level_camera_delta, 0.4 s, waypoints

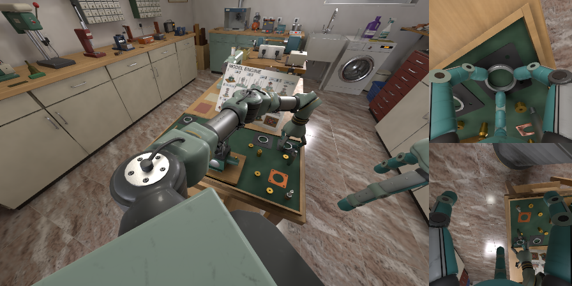R 306 246 101, 0 100 0, -52 0 85, 142, tips 0 -82 147, 71 41 147, -71 41 147. L 363 523 506, 0 100 0, 92 0 -40, 45, tips 0 31 133, 26 -15 132, -26 -15 132. Base. Head 59 45. Camera 538, 0 70 71, 100 0 0

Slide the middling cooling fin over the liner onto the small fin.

R500500500500500500500 L468467490500500501485t500497499i493503497m506504497 B500500500
